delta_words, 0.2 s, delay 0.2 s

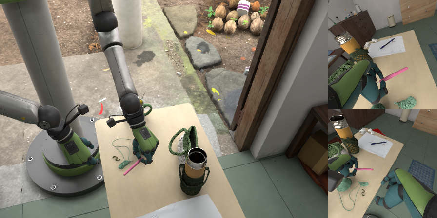R -211 862 567, 25 85 46, 44 32 -84, 23, tips 15 21 124, 16 73 125, 6 44 74, -10 40 66, -22 39 59. L -49 941 590, -12 97 -21, -72 6 69, 0, tips 18 -35 106, 19 -55 108, 6 -45 65, -10 -42 58, -22 -41 52. Camera 1002, 3 74 67, 100 -4 0

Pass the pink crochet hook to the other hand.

R right 35 down 14 near 6 cw 12 close 17t501516497i501483497m500500499r500500499l500500499 L left 17 up 15 near 2 tipnear 9 cw 14 tipright 4t501496499i500504498m500500500r500500500l501501501
